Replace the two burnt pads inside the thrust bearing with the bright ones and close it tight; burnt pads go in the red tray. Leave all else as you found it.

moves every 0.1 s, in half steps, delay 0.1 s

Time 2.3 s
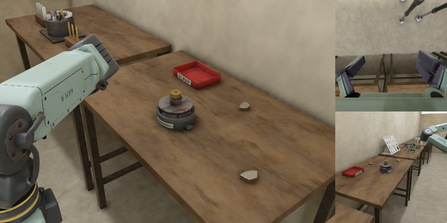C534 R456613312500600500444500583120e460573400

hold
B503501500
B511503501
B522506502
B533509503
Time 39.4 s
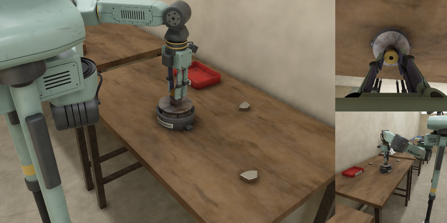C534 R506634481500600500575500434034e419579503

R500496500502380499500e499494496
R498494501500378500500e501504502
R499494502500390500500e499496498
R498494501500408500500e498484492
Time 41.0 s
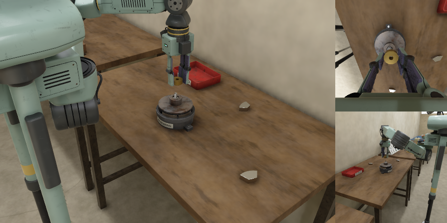C534 R508622482500600500586500552034e421575501

R565524543500594500500
R568534545502600499500
R568544547501602498500e559532516
R568552547501600498500e553528511
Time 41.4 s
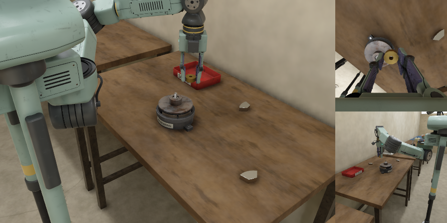C534 R520626490499600500600501491034e434585507

R560560541501588498500e547538511
R550570533501574498500
R532578522502548499500
R516582512502524499500
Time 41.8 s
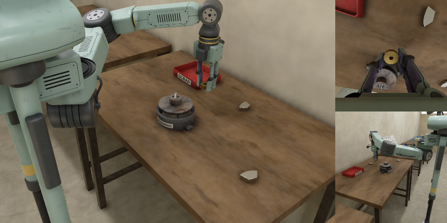C534 R533639499499600499574500432034e445593509

R506578505501510498500
R501562502
R498542501
R499526498
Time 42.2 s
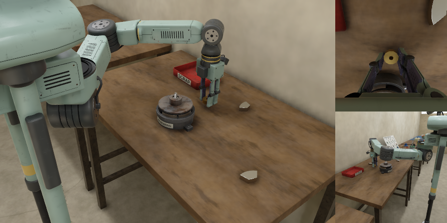C534 R535654501500600500565500424034e446601511

R500510500
R500502500
hold
hold
R500500500500500500514
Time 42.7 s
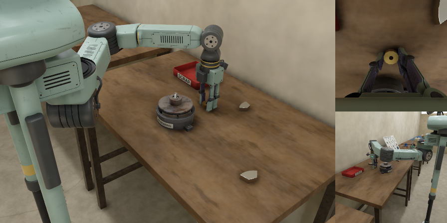C534 R535658500500600500565500424034e446602511

hold
hold
hold
hold
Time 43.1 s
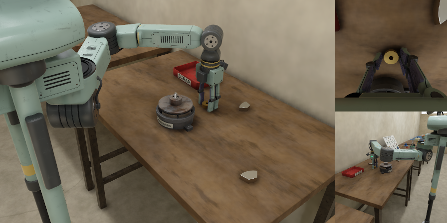C534 R535658500500600500565500424048e446602511

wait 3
R500490500
R500474500
R500450500
R500428500
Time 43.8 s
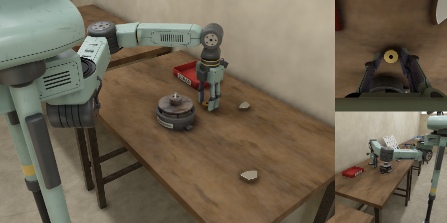C534 R535655500500600500565500424048e446601511

R498414499500502500500
R490414495500508500509
R471422481501526502500e483456491
R452434466501546502500e461452489
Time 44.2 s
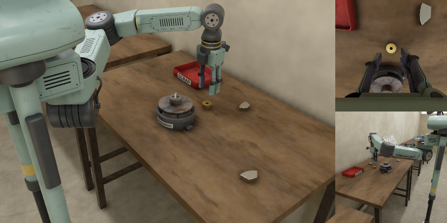C534 R534639500500600500563500423049e445593509

R429450450500566500500e441470490
R413466440498580501500e424484491
R411486441499580502500e424488489
R419498447499574502500e433500491
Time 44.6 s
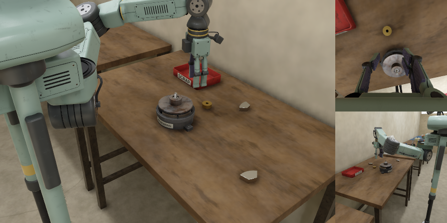C534 R521627491501600501524501403057e434586507

R440514459499556502500e448506493
R460532472498538501500e460502491
R479550485498520501500e474506495
R492558494
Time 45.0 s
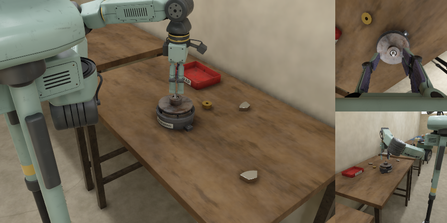C534 R507630482501600501482501402057e422585505

R498550499
R500534500498500501460
R500516500500500500460
R500506500500500500460
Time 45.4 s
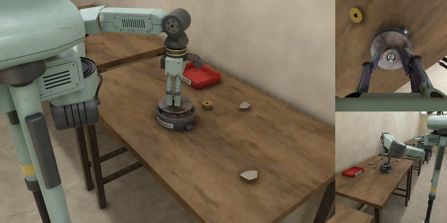C534 R506640481500600500479500402057e420589506

R500500500500500500460
R500500500500500500460
R500498500500500500490
R500498500500500500490
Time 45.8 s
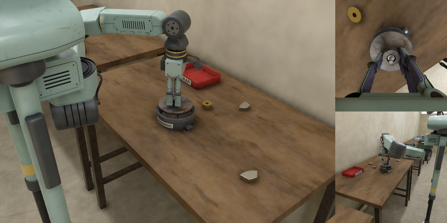C534 R506641481500600500479500402040e420589506

R500498500500500500490
hold
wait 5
R500490500
R500480500
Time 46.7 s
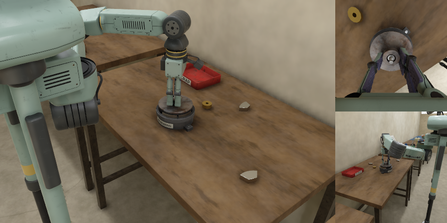C534 R506641481500600500479500402040e420589506

R500466500
R500454500
R500434500
R502420499
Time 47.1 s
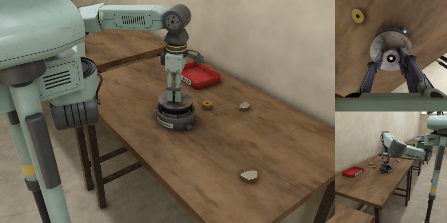C534 R506635481500600500479500402040e420587505

R507426496
R520444490
R544468479
R568490467
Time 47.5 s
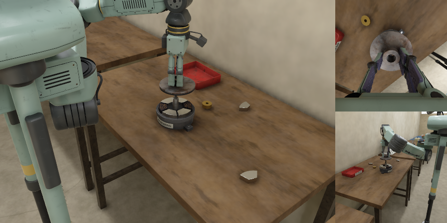C534 R508621480500600500479500402040e423580504

R580512461
R586524458
R587530457
R586532458
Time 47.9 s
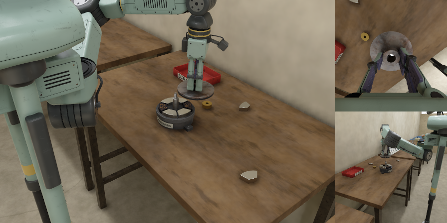C534 R524623472499600500479500402040e441576504

R580538460
R571546466
R553552476
R539558482
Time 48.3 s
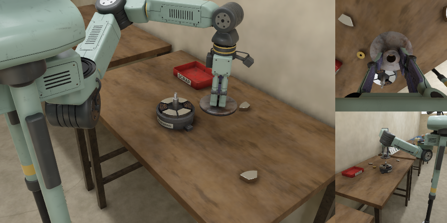C534 R541631464499600500479500402040e460577502

R520562490
R507564496
R502560499
R500552500
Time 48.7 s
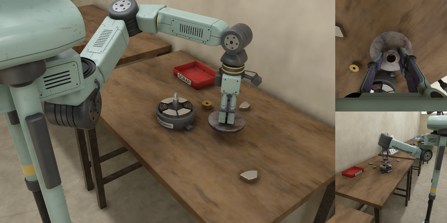C534 R546645461500600500479500402040e466582503

R498536499
R498518501
hold
R500498500
